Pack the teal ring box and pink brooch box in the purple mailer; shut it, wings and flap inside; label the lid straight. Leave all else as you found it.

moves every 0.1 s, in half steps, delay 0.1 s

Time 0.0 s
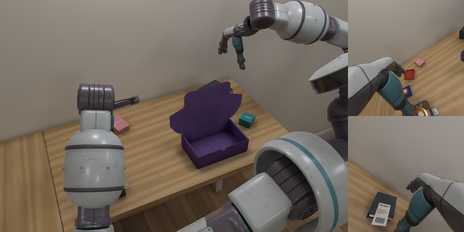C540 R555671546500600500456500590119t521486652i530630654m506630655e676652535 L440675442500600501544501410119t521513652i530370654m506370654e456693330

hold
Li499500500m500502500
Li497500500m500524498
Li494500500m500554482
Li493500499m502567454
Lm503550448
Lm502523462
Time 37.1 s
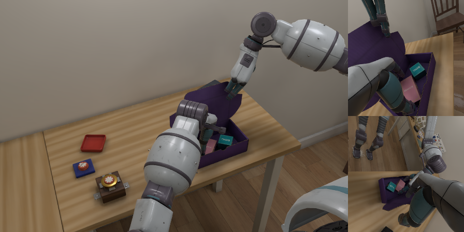C540 R551677499480592535452522415037t521519653i521597655m509554593e664644453 L524715471500600501465501406059t521492653i521380656m509444579e475685343

L500480500500502500500t500499500m500501514
L500438500501508503500t500494500i500503499
L500408500504520506500t500490500i500506499
L501408498505534509500t500491500i500508499
L501424498505544513500t500498500i500507499
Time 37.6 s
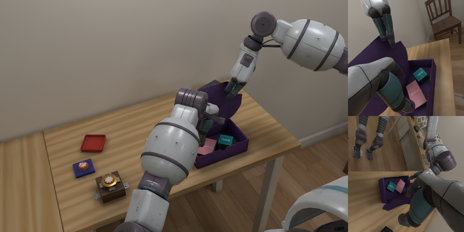C540 R551677499480592535452522415037t521519653i521597655m509554593e664644453 L524700471496600504452502412049t521486654i521386655m509445593e471679347

L500438500505550513500t500498500i500509500
L496452500505552513500i500510500
L486462503505552513500i500511500
L479468504507550514500t500498500i500505500
L474474506507550514500t500502500i501500500
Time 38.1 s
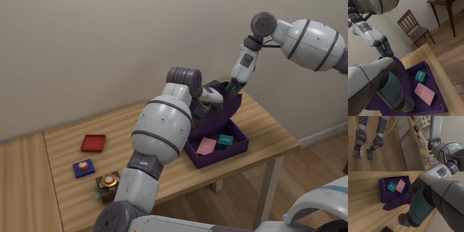C540 R551677499480592535452522415037t521519653i521597655m509554593e664644453 L521686472487598515418498443040t521484654i521400655m509445593e466668353

L468478508505550513500t500497500i500503500m500500499
L464478509505552513500t500501500i500501500m499500500
L461482510506550516500t500499500i500502500
L459484511506550516500t500493499i501507499m500500498
L456484512506550516500t500499500i500501500m501500500
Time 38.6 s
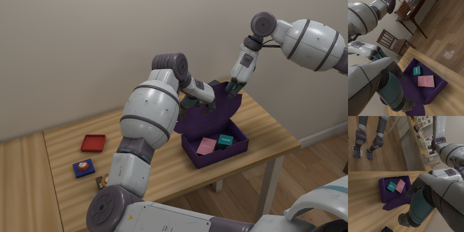C540 R551677499480592535452522415037t521519653i521597655m509554593e664644453 L511681475484594530402488486038t521482653i522402655m508445592e464659358

L456482512505550513500
L461484510505544513500m500500501
L469490506504534510500
L481494505501522507500i500499500
hold
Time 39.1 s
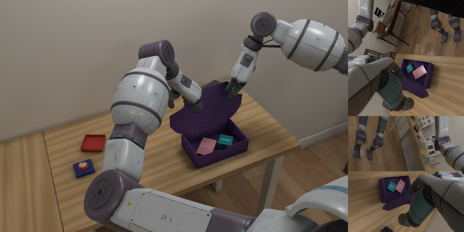C540 R551677499480592535452522415037t521519653i521597655m509554593e664644453 L502678477488591539404478520038t521482654i521402655m509445592e464653362

L499498502
hold
hold
R501518503t500503500i500496500 L497518503t500496500i500503500
R504538506t501507500i501493500 L494536504t500493500i500507500
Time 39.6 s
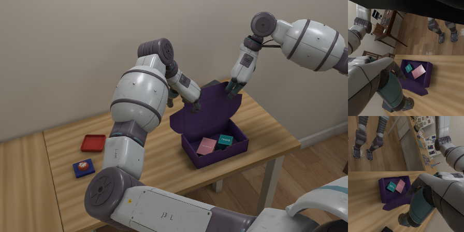C540 R551678499480591535452522415036t521519653i521597655m509554593e664645452 L502678478487591539405478521037t521482654i521402655m509445592e464653363

R503546508499502502500t500510500i501490500 L491546505t500490500i501510500
R503538508501502503500t500511500i501489500 L491538505t500489500i501511500
R505530504t500511500i501489500 L495532502t500489500i501511500
R506524502t500510500i501489500 L496524500t500490499i501511500
R506518502t500510500i501489500 L494516500500498500500t500489499i501511500
